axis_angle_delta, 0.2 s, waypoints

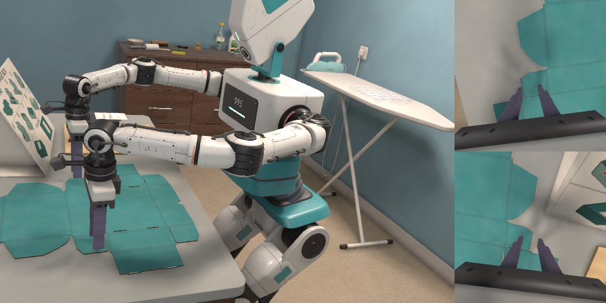R 592 -142 30, 0 6 -100, -5 -100 -6, 39. L 611 221 29, 0 -6 -100, -6 -100 6, 40. Base. Camera 816 1096 625, -48 -80 -37, -88 46 14

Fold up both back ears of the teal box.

right position: -1.1 1.1 -0.5; rotation: -0.14 0.17 0.98 0.1
left position: 0.0 0.9 -0.6; rotation: 0.77 -0.36 0.53 0.5
base: 0.0 0.0 0.0
